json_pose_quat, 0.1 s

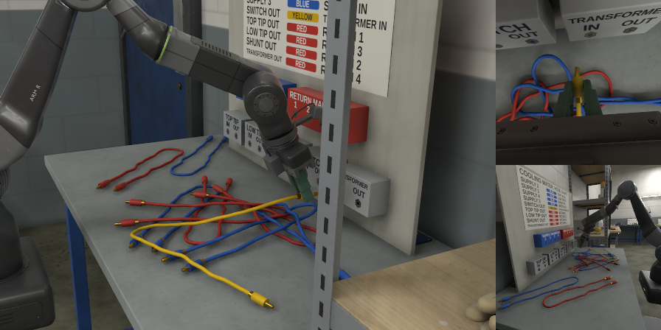R 650 -234 86, 42 -1 -91, -2 -100 0, 13. Base. Camera 60 -1128 498, 44 84 -31, 89 -46 1
{"arm": {"position": [0.650, -0.234, 0.086], "rotation": [0.001, 0.976, -0.012, 0.218], "gripper": 0.013}, "base": [0.000, 0.000, 0.000]}

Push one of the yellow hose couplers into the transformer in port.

{"arm": {"position": [0.664, -0.256, 0.087], "rotation": [0.000, 0.974, 0.001, 0.226], "gripper": 0.000}}
